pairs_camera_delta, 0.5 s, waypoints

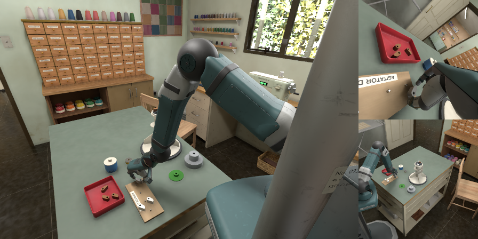R -180 262 801, 0 78 62, -93 -23 29, 22, tips 15 21 124, 15 73 126, 7 43 74. Base. Camera 635, 2 -89 -46

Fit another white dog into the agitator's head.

position x=-1 y=+1 z=-1 grip=-9 thumb thumb_x=+0 thumb_y=+6 thumb_z=+0 index index_x=-1 index_y=-6 index_z=+0 middle middle_x=+0 middle_y=+0 middle_z=+0 | base forward=+0 left=+0 turn_left=+0.0
